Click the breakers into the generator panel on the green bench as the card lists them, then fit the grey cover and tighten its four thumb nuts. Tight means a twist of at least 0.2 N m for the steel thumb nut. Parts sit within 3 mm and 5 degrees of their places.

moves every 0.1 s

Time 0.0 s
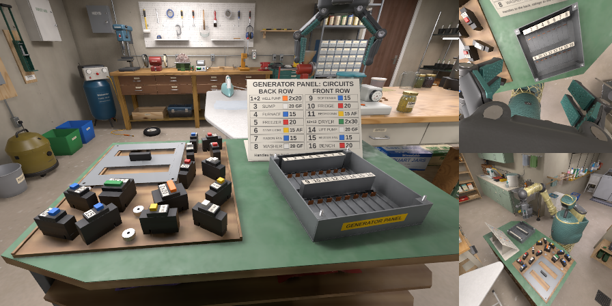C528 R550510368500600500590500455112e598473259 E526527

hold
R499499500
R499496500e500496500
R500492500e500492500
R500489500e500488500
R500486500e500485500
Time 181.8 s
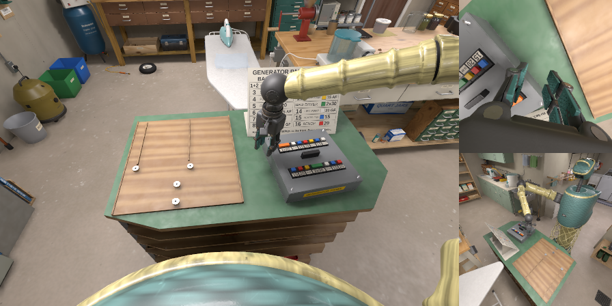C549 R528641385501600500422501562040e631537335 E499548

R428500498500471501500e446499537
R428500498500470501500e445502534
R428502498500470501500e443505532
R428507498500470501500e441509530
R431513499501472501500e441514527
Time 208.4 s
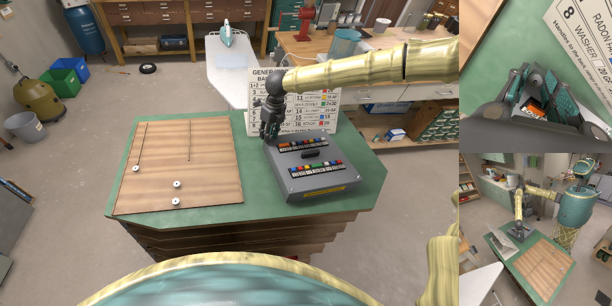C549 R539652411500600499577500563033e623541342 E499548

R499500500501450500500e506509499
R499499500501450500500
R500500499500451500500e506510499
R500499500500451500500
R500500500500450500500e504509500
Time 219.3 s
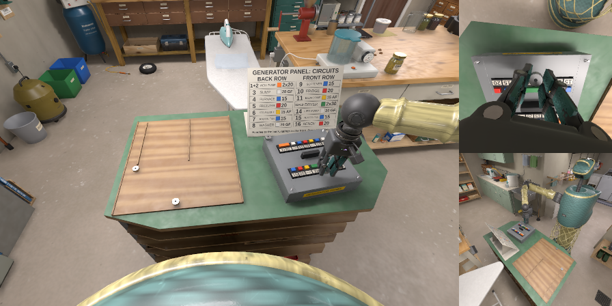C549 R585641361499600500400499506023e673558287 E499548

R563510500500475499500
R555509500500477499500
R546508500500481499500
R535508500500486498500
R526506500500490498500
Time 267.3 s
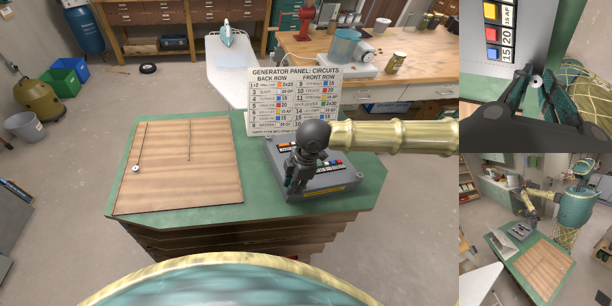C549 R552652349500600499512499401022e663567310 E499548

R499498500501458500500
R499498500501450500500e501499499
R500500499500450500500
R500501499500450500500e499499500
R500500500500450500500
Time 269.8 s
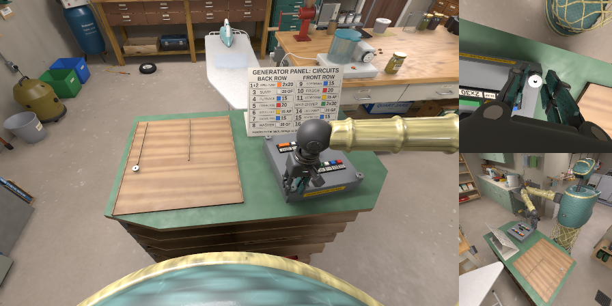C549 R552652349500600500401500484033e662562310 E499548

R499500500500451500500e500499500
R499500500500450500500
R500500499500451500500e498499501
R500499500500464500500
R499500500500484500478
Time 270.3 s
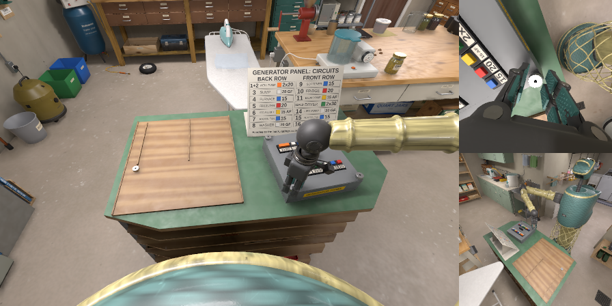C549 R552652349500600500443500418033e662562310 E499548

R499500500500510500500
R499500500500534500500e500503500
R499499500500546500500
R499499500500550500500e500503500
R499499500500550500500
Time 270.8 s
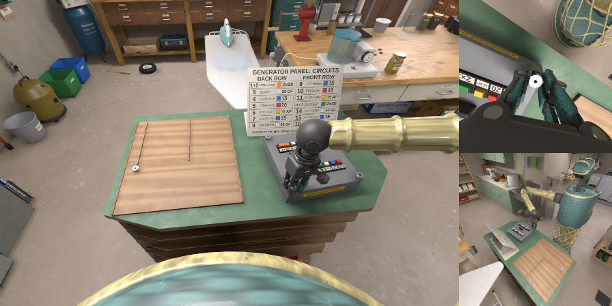C549 R552652349500600500403500475022e662562310 E499548

R499499500500550500500e500503500
R499499500500550500500
R499499500500549500500e500502500
R499499500500549500500
R499499500500550500500e500503500
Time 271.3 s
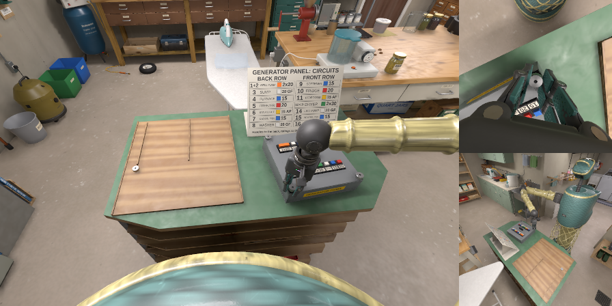C549 R552652349500600500424500564022e662563310 E499548

R499499500500550500500
R499499500500549500500e502503499
R499499500500550500500
R499499500500550500500e499502501
R499499500500550500500
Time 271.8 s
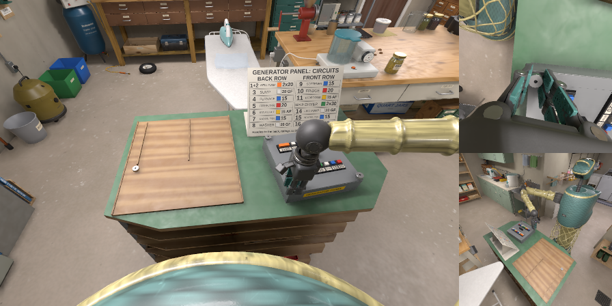C549 R552652349500600500509500600022e662565310 E499548

R499499500500550501500e500503499
R499499500500549501500
R499499500500549501500e500502499
R499499500500550501500e501504498
R499499500500550501500
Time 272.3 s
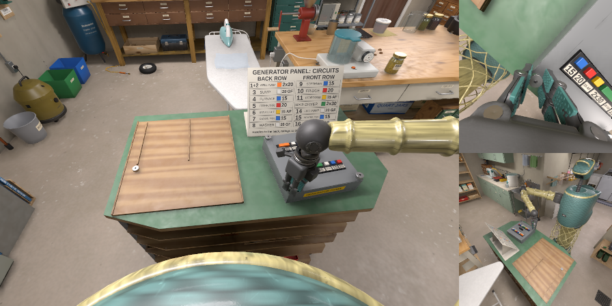C549 R552652349500600500586500551022e662565310 E499548

R499499500500549501500e500502499
R499499500500549501500e500503499
R499499500500550501500e503504497
R499499500500550501500
R499499500500550501500e501504498
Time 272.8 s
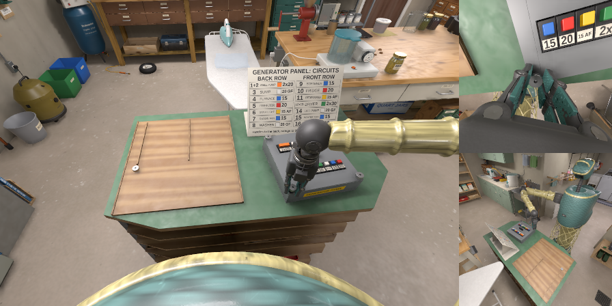C549 R552652349501600500591499459022e662566310 E499548

R499499500500549501500
R499499500500549501500e503503497
R499499500500550500500
R499499500500550500500e502503499
R499499500501543500500
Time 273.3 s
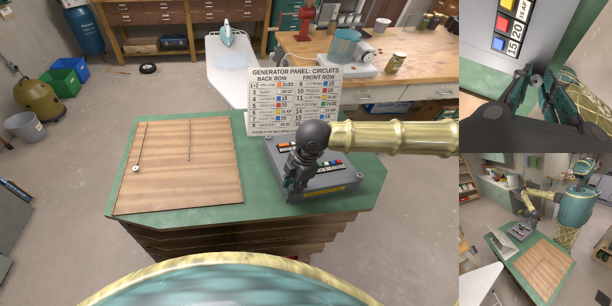C549 R552653349500600500521500402022e663568310 E499548

R500498500501524500500
R500498500500508500500
hold
hold
R499499500501478500510
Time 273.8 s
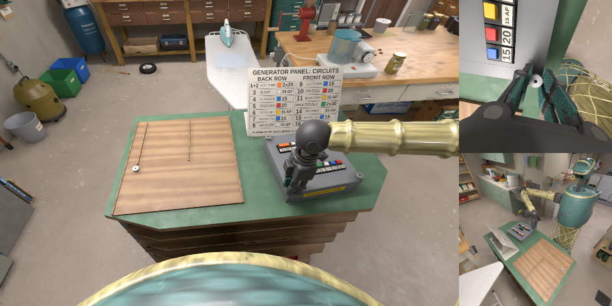C549 R552653349500600500512500401022e663568310 E499548

R499499500501457500500e501499499
R499499500500450500500
R500499499500450500500e500499499
R500500500500450500500
R500500500500450500500e500499500
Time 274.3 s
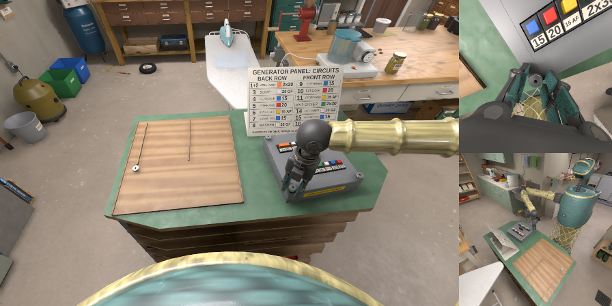C549 R552652349500600500588500452032e663567310 E499548

R499500500500450500500
R499500500500449500500e499499501
R500499500500450500500
R500500499500450500500e501499499
R500500500501450500500
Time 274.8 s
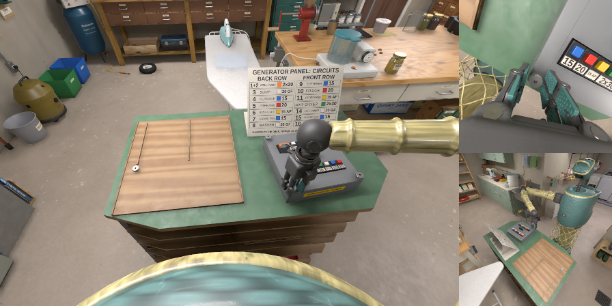C549 R552652349500600500593501536032e663566310 E499548

R499500500501450500500e500499500
R499499500500450499500
R499500500500450499500e499498502
R499500500500450500500
R500500499500450500500e501499499
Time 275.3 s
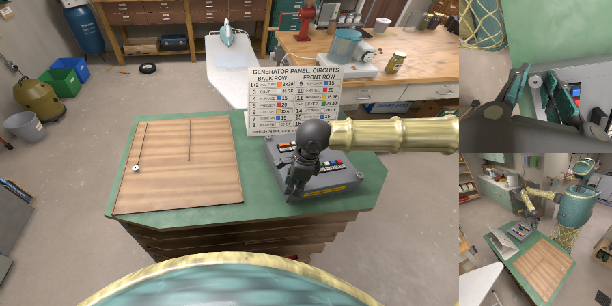C549 R552652349500600500514500599032e662564310 E499548

R500499500500450500500
R500500500500450500500e500499500
R499499500500450500500
R499500499500450500500e499499501
R500500500501454500500
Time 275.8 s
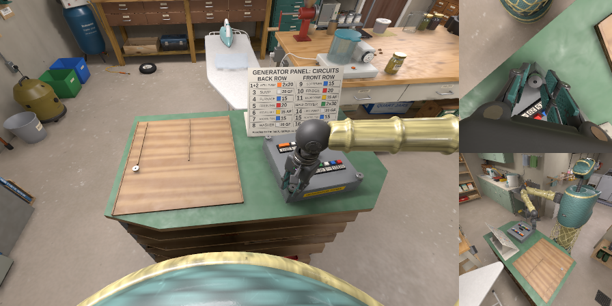C549 R552652349500600500434500575032e662564310 E499548

R500500500500472500500
R500499500500494500479
R499499500500520500500e501503499
R499500500500541500500
R499500500500549500500e501503500
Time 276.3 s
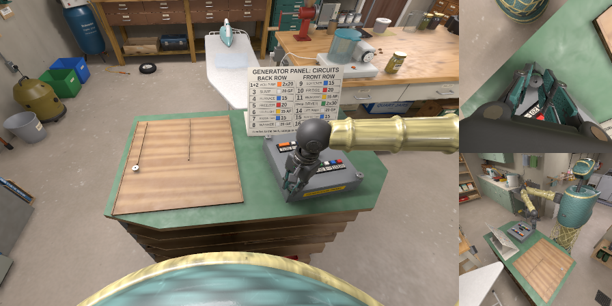C549 R552652349500600500447500585023e662563310 E499548

R499500500500550500500
R499500500500550500500e502503499
R499500500500551500500
R499500500500550500500e501502500
R499500500500550500500
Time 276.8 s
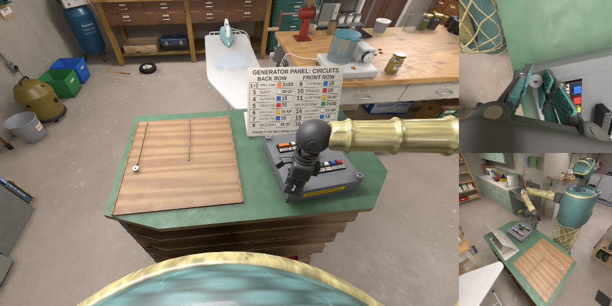C549 R552652349500600500539500592022e662565310 E499548

R499500500500550500500e502503499
R499500500500550500500
R499500500500550500500e502504499
R499500500500550500500
R499500500500550500500
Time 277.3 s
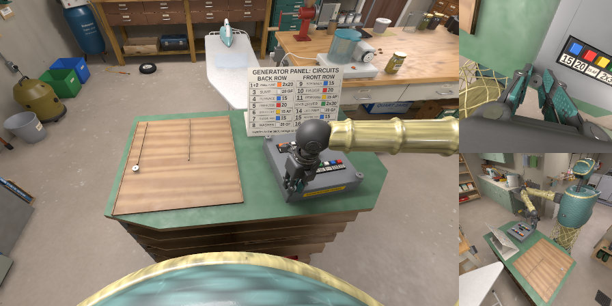C549 R552652349500600500598500520022e662566310 E499548

R499500500500550500500e502504499
R499500500500550500500
R499500500500550500500
R499500500500545500500e502503499
R499500500500539501500
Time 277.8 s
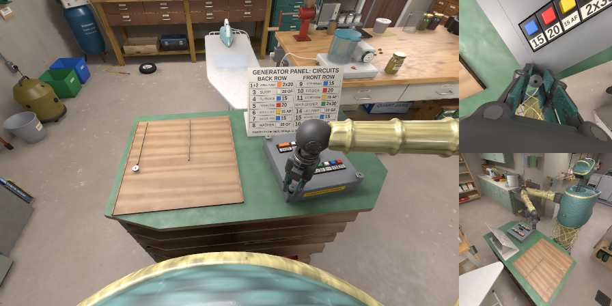C549 R552652349500600500578500437023e663567310 E499548

R499500500500532501500
R499500500500525500500
R499499500500514500500
hold
hold
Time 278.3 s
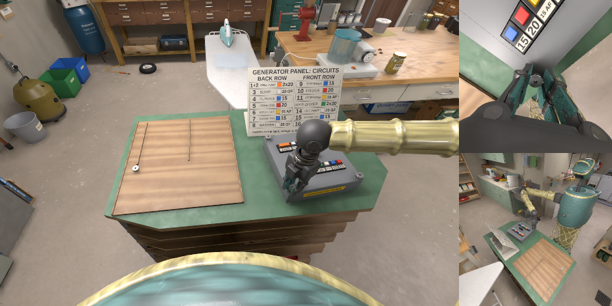C549 R552652349500600500556500417022e663567309 E499548

R499499500500515500500e500504500
R499499500500526500500
R499500500500519500500
R499500500500508500500
hold
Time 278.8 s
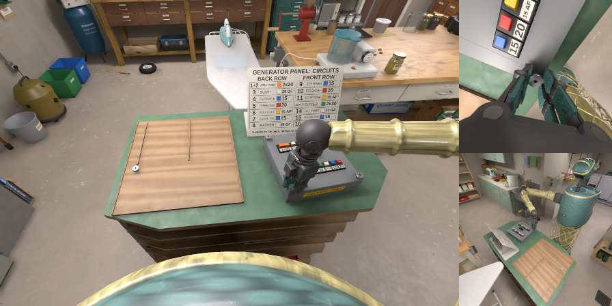C549 R552652349500600500534500406023e663568310 E499548

hold
R500500500500501500517
hold
hold
hold
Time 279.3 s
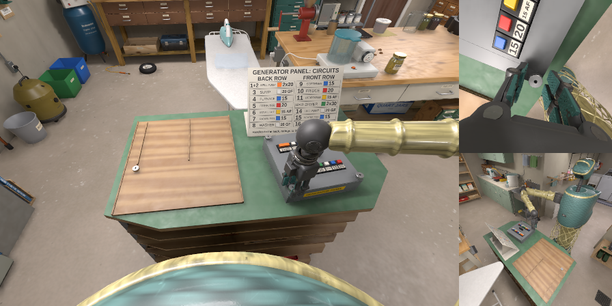C549 R552652349500600500533500406040e663568309 E499548

R499496500
R498489500
R495481500500498500500
R490474502500497500500
R481475504500495500500e489490515
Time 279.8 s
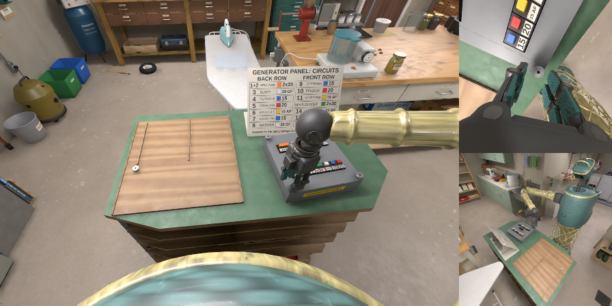C549 R549643350500600500536500407040e662564311 E499548

R472486506500491500500
R462496508500488500500
R452499510500485500500e460491545
R443499512500482500500e451493550
R435499514500480500500e442496553
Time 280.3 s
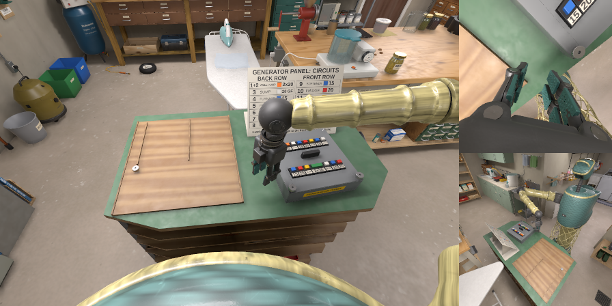C549 R524640355500600500560500420040e643559332 E499548

R431500515500479500500e437497551
R430501514500479500500e435498546
R430500515501478501500e433500540
R429499515501478501500e432502535
R429500514501478501500e432504530
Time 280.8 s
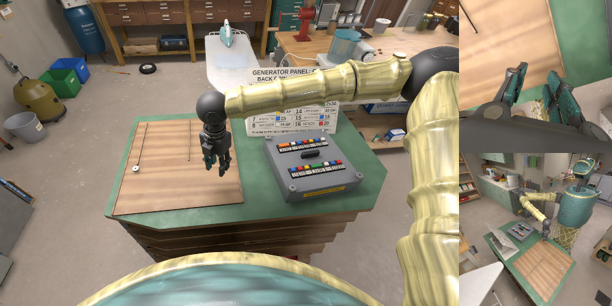C549 R484641363501600499587499451040e606558356 E499548

R429500515501478501500e431505525
R429501516500478501500e433504520
R430503515500478501500e431508516
R429506515501478501500e433510512
R429510516501478501500e433513508
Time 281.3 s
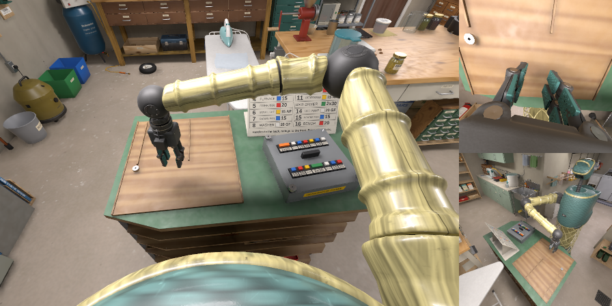C549 R445642370501600499600499492040e567561366 E499548

R431515515501479501500e434516504
R435520515501480501500e435521501
R442523514501482501500e442521497
R450523512501484501500e450520495
R460520509502487501500e461517494
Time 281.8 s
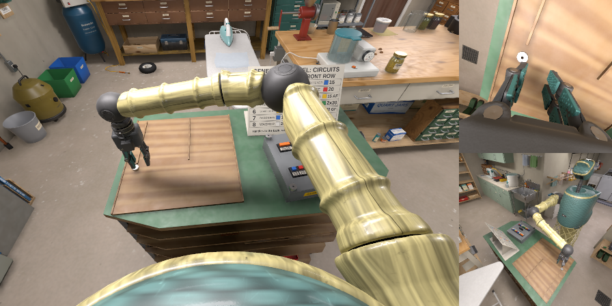C549 R413653377501600499596499526040e533572366 E499548

R470515508502491501500e471512495
R481513505501494501500
R489507504501496501500
R496505502
R499500502
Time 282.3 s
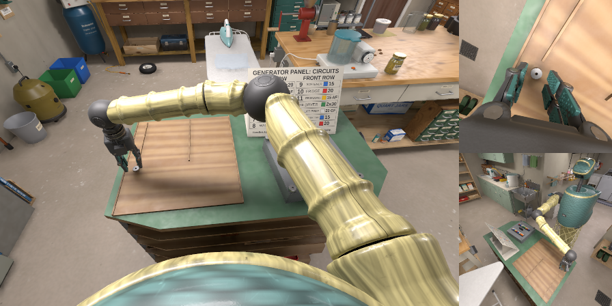C549 R405659379501600500594500535040e522577364 E499548

hold
R501500500
hold
hold
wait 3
R500508501
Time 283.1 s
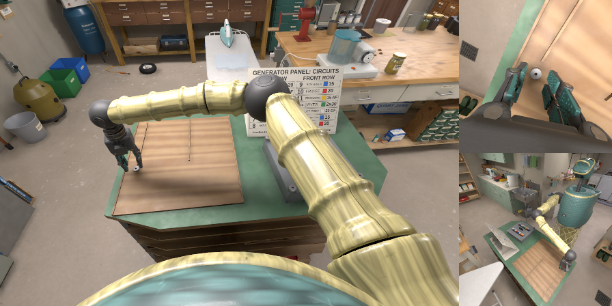C549 R405659379500600500594500535040e522577364 E499548

R500517501
R500519500e500512501
R500515500e500513500
R500508501e500507499
hold
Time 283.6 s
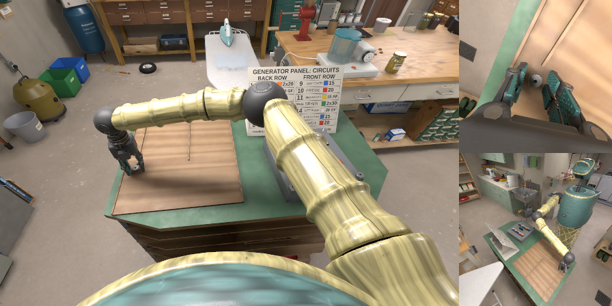C549 R405667379500600500594500534040e521583363 E499548

hold
R500502498500500500472
hold
hold
hold
hold
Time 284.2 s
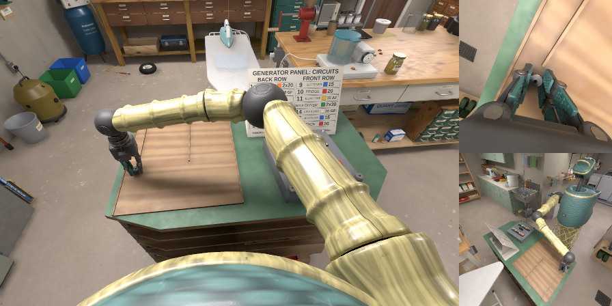C549 R405667379500600500594500534022e521583364 E499548

hold
R501493500
R502484500500499500500
R507469501500497500500e511484503
R514456503500494500500e518477504
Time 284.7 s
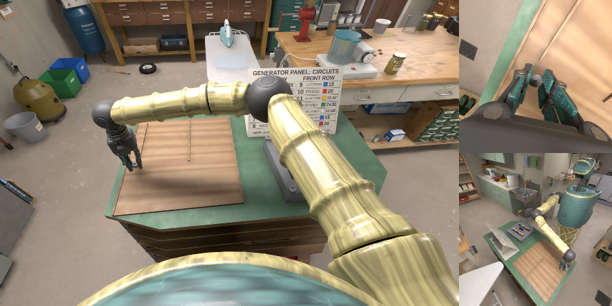C549 R407657380500600500593500538022e524578364 E499548

R524451505500490500500e528472505
R533454507499486500500e536473505
R544468510499481500500e543484506
R554484512499476499500e552492505
R563494514499473499500e560496503
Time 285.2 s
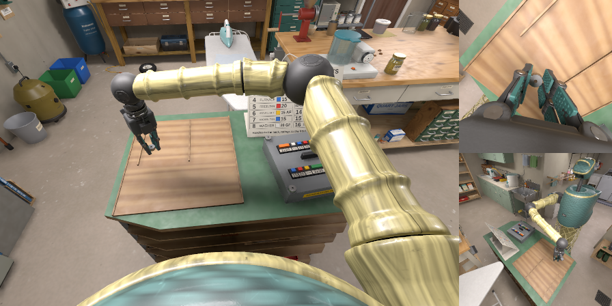C549 R430640385499600500574500567022e546567367 E499548

R569498515500470499500e566499500
R571499515500469499500e566501497
R573500515499468499500e566502493
R573501516499468499500e565501489
R573501516500469499500e565500485
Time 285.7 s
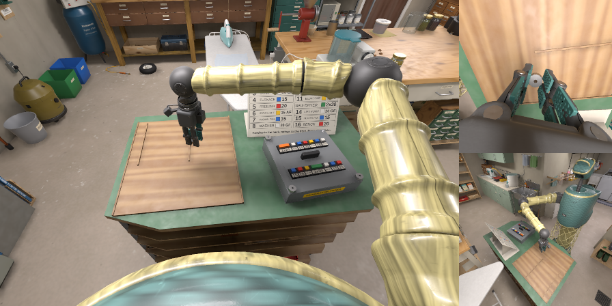C549 R469640394499600500524500597022e582567365 E499548

R572500515500469499500e563502482
R572500515499468499500e558502480
R572501516499468499500e557503477
R572500516500468499500e555501474
R572500515500469500500e552501472
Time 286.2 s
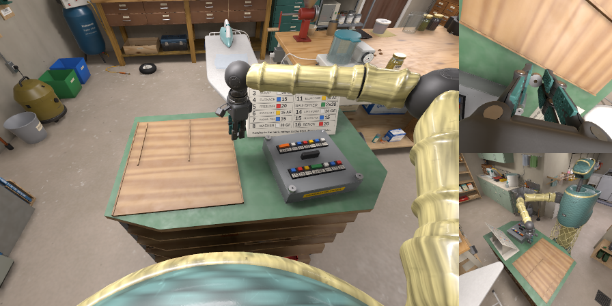C549 R509640403499600500464500593022e615568353 E499548

R571500515500469500500e547503472
R571501516500469499500e544504471
R571503516500469499500e541504470
R571503515500468499500e539504469
R571504515501468499500e534503470
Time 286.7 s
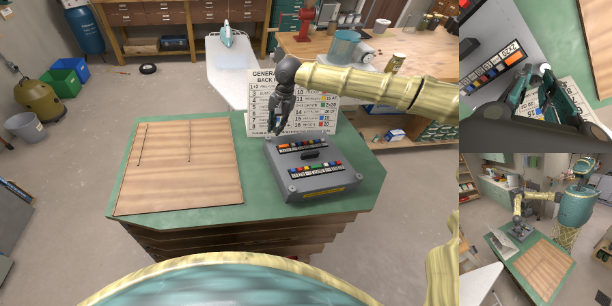C549 R549642411499600500417500556022e639571336 E499548

R571506516501469499500e531505471
R570507516500469499500e528506472
R567507515500470500500e523502475
R563509513500472500500e518506480
R556505513501475499500e514505484
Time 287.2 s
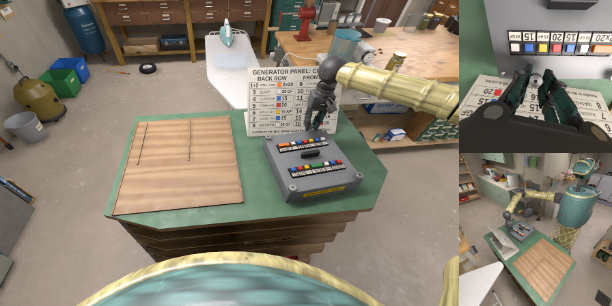C549 R587645420499600499400499503022e654573322 E499548

R546506511501479499500e510503488
R534506508501484499500e508503490
R524503505501488499500e505503494
R515501503500493499500
R507501501500496500500
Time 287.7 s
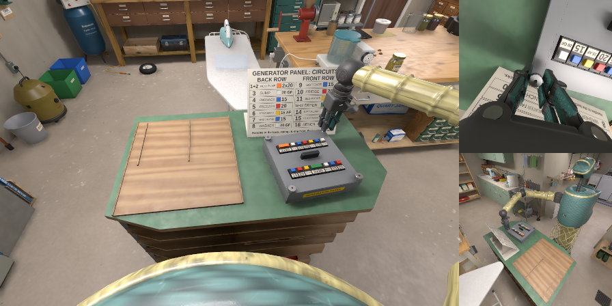C549 R602648423500600500402500480022e657575317 E499548

R502499501
hold
hold
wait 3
R498499500
hold
